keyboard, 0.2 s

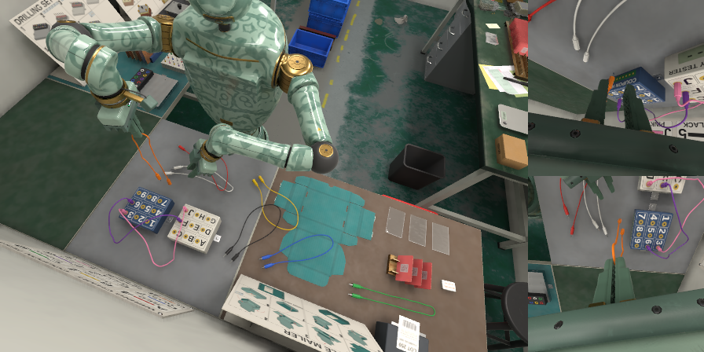R -300 534 391, -1 100 0, -4 0 -100, 2. L -205 754 393, -59 80 -11, 23 4 -97, 21. Base. Camera 875, 5 89 45, 100 -6 0

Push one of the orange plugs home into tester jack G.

R> f22 s4 e4 x1 L> a9 f8 s1 k2 e1 j1
